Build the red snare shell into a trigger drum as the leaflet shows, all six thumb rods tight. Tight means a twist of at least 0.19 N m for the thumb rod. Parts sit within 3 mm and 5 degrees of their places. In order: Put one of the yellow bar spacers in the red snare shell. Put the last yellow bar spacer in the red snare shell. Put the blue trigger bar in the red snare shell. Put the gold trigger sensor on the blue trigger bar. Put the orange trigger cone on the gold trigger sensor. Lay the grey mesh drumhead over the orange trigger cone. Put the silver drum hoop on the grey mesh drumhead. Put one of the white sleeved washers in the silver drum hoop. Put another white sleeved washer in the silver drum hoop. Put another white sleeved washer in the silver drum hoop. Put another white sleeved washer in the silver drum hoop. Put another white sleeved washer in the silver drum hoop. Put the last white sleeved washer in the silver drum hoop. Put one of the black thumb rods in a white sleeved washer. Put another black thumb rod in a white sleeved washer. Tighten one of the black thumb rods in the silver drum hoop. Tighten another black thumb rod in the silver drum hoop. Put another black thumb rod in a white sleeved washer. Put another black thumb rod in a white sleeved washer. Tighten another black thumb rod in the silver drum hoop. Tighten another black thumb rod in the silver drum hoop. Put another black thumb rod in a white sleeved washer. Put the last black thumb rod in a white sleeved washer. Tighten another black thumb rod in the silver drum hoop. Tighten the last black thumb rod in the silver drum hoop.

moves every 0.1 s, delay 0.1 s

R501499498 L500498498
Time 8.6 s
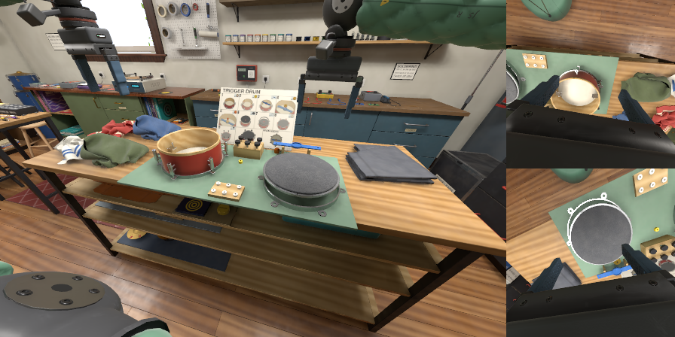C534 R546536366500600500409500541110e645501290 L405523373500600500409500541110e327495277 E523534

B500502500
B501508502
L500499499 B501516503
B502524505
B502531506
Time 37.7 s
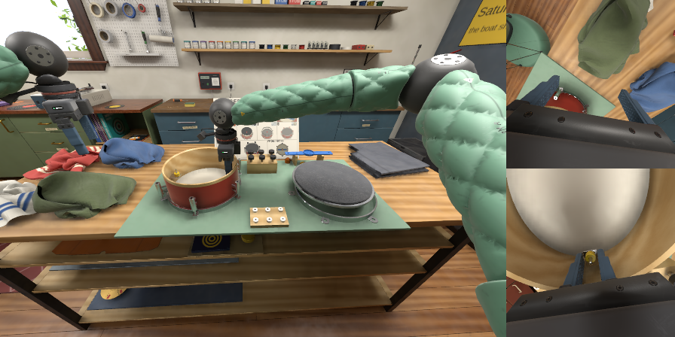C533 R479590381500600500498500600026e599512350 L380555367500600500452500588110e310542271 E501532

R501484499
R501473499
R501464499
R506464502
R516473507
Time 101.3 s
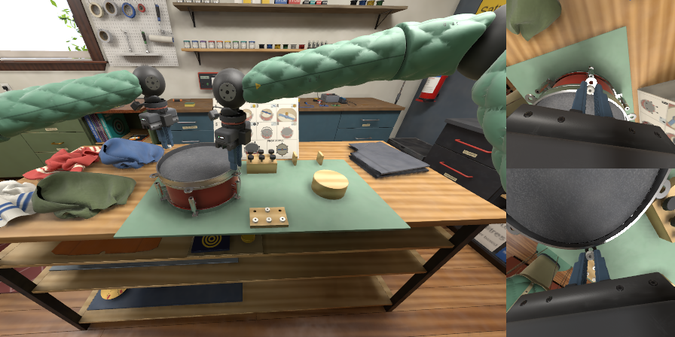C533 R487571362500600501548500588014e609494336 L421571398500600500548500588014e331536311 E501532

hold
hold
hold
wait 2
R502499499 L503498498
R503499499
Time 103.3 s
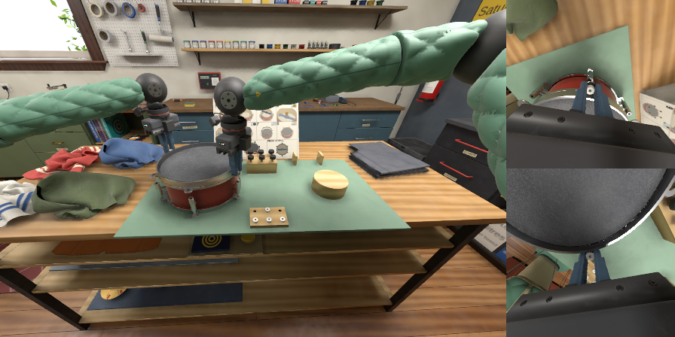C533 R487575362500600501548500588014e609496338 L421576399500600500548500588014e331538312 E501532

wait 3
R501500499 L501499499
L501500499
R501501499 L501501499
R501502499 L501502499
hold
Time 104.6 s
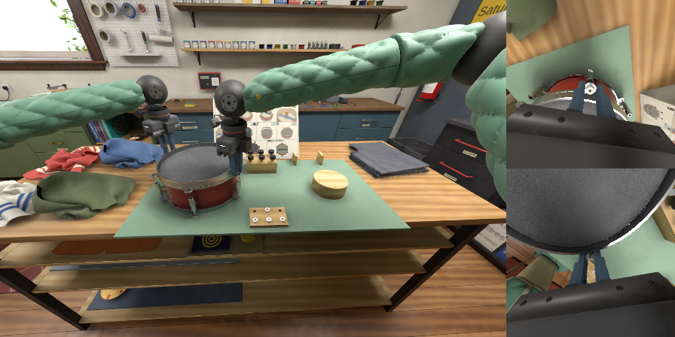C533 R487577362500600500548500588024e609496338 L421577399500600500548500588026e331538312 E501532

hold
R501493499 L501493498
R501484498 L501485498
R502480498 L506480493501499500500
R504481496500499500503e500495497 L514480483500497500503e504491503
R509490492500496500500 L524483472500494500500e504489502
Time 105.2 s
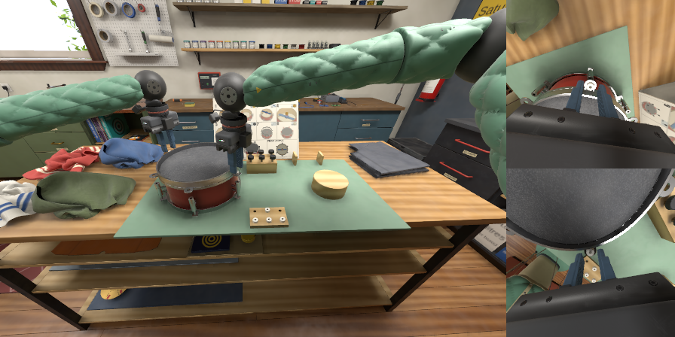C533 R487572362500600501548499588026e610495337 L421573398500600500547500588026e331537311 E501532

R517502487500493500500 L532487463500491500500
R526514482499490500500 L536490457500490500500
R534523476499486500500 L538492454500489500500
R538528473500484500500e534522494 L538494455499489500500
R539530471500484500500e535522492 L538494455499489500500
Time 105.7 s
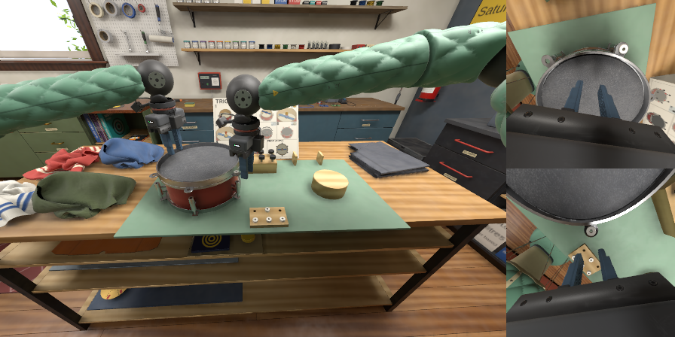C533 R497575355500600500534500594029e620498333 L437567379500600501533499594029e332532312 E501532

R538528472500484500500e534522490 L537493455499490500500
R538529472500484500500 L537494454500490500500
R533526475500486500500 L537494455500490500500e515485513
R526521480499489500500 L538494454499489500500e517481514
R518514486499492500500 L537493455499489500500
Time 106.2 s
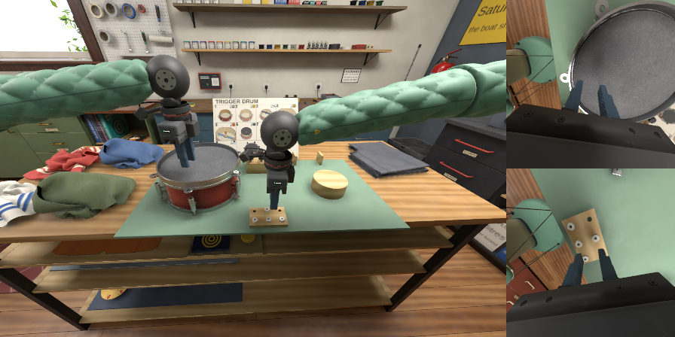C533 R516591341500600500506500600029e638508327 L455564356500600501515499599029e337525316 E501532

R511508492500496500500 L534494459499490499500
R506505495500498499500 L528495465499492499500
R502502498500499499500 L520496475500495500500
R501500498 L512497485500497500500
R500499499
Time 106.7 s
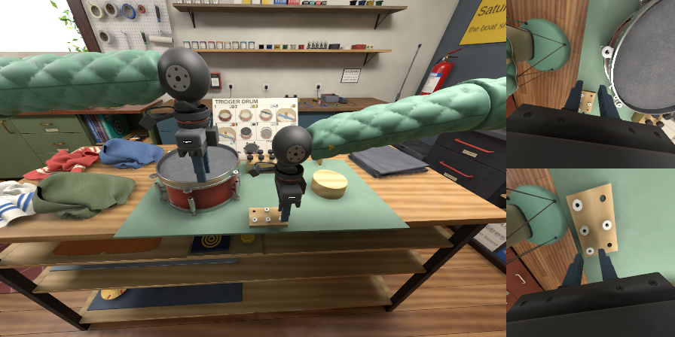C533 R521596337501600500498500600029e643512325 L470562337500600501499499600029e346516322 E501532

L501499498
hold
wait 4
L500499499
hold
hold
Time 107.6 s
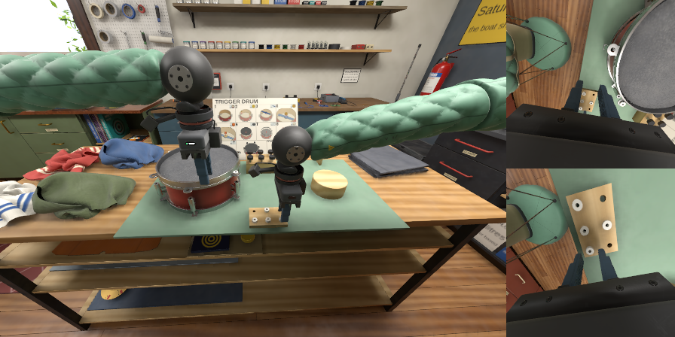C533 R521596337501600500498500600029e643512325 L471562335500600500498500600029e347516323 E501532

hold
R501504498
R501509498
R501511498
R500509499
R500505499 L500498499
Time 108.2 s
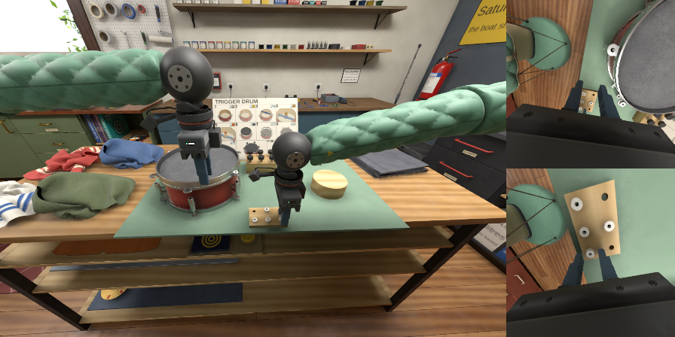C533 R521600336501600500498500600029e643514326 L471562335500600500498500600029e347516323 E501532

hold
hold
R500499499500500500471
hold
hold
hold
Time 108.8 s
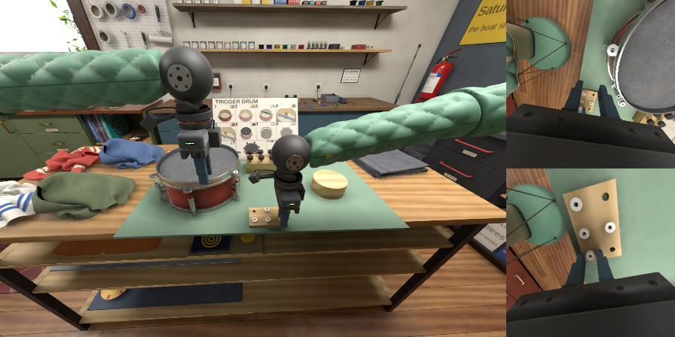C533 R521601336501600500498500600015e642515326 L471562335500600500498500600029e347516323 E501532

hold
hold
R501491499
R503483499e504494494 L502500499
R511479499500498501500e513495486 L506506499500498500500e505501506
R522479499500495501500e523500479 L513513499500496500500e511501511
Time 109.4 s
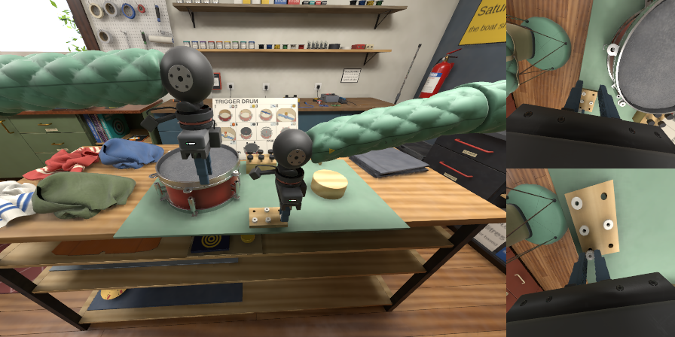C533 R522597336501600500498500600015e643513325 L472562335500600500498500600029e347516323 E501532

R536481500500493500500e535507469 L523523499500494500500e520502521
R546484501500491500500e542513462 L530532500500493500500
R551485502500490500500e545517457 L535538500500492500500
R550487501500491500500e541518457 L535538500500491500500
R548487501500491499500e536518459 L535539500500491500500
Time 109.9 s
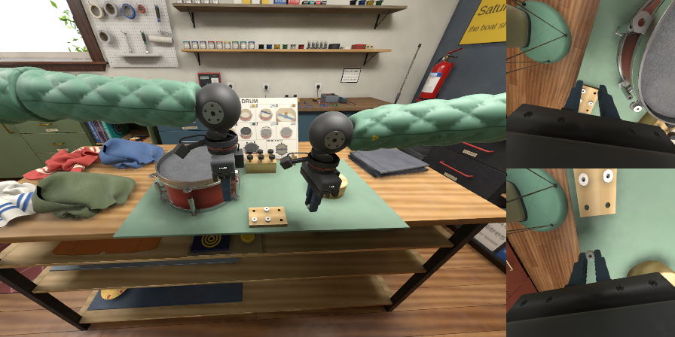C533 R543588337499600500483500599015e661516307 L485578336500600500486500599029e357516333 E501532

R542489500500492499500e530518464 L532537500500491500500
R530491500500494499500e520514475 L525530499501493499500
R519494500500496500500e511509484 L517522499501495499500
R508496500 L509514499500497499500
L505508500
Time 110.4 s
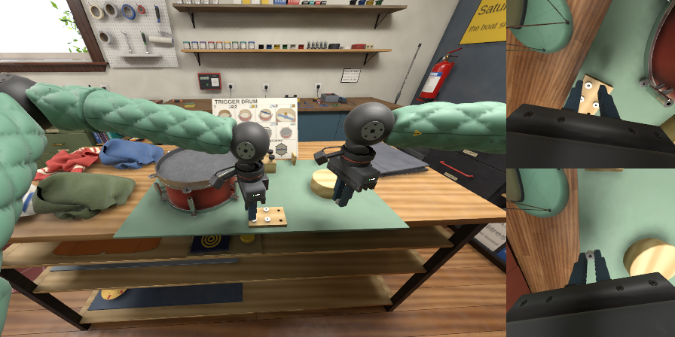C533 R559585337499600500472500596015e674524289 L498594336500600500473500596029e373520346 E501532

L503503500500499500500
L501501499
hold
hold
hold
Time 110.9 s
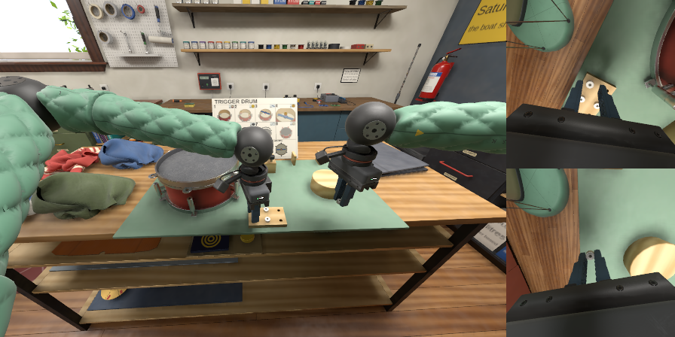C533 R560585337499600500472500596015e675524288 L499596336500600500472500596029e376522348 E501532

hold
hold
R498498499
R497498499 L498499499
R497499499
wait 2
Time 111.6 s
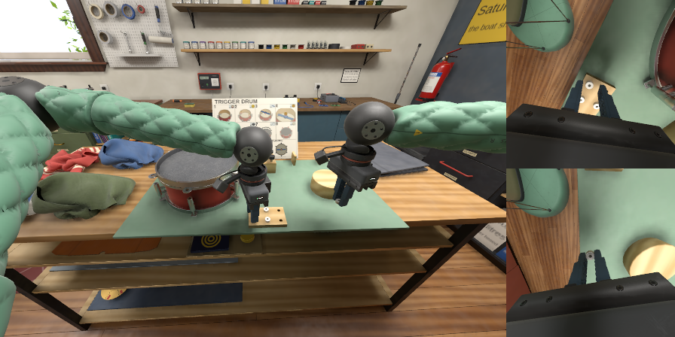C533 R559585337499600500472500596015e675524288 L499596336500600500472500596029e376522347 E501532

L500504498
L500509498
L499511498
L499509499
hold
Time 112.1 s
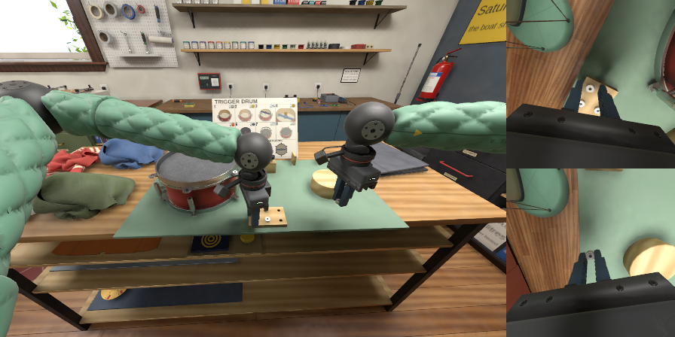C533 R559585337499600500472500596015e675524288 L499600336500600500472500596029e376524348 E501532

R499498499
L499499499
L499499499500500500471
hold
hold
hold
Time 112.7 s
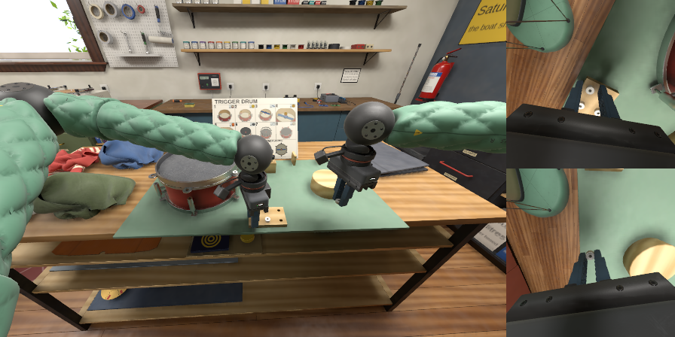C533 R559585337499600500472500596015e675524288 L499601336499600500472500596021e376525349 E501532

hold
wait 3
R492497504500499499500 L499490499
R484495511500498499500 L497481500
R474493520501497500500 L487471503501499499500
R466491526501497500500 L477466506500498499500
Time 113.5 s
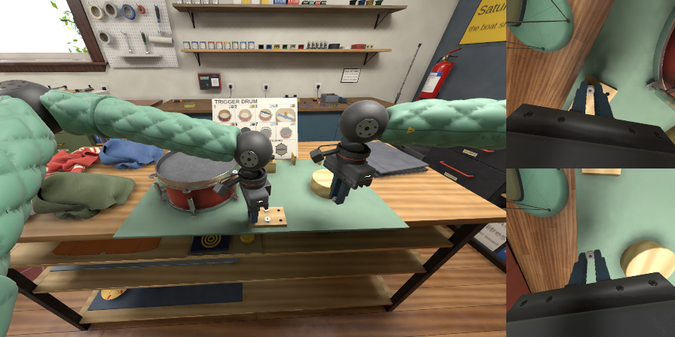C533 R556584340500600500471500596015e672522293 L499597336499600500472500596014e375523348 E501532

R461490530500497500500e464483542 L467462508500497500500e466489474
R458489532500496500500e461483542 L461460510500496500500e462489470
R459489533501496500500e461487540 L460460511500496500500e462493469
R459488533501496500500e459490539 L460462511500496500500e464496469
R459489533501496500500e459492537 L465469510500497501500
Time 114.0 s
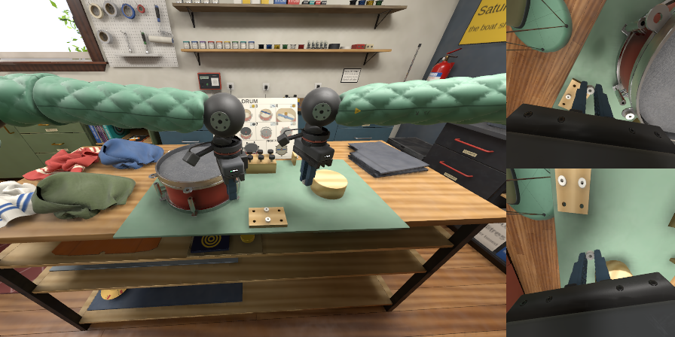C533 R538579356500600500465500594015e655513313 L483579341501600500467500594014e357517333 E501532

R458489533500495501500e457493536 L468475509500497501500
R459490533500495501500 L468486509500497500500
R460490533501496500500 L462494510500496500500
R460490532501496500500 L454498513500496500500
R459489532501496500500e455498528 L448498515501495500500e466519466
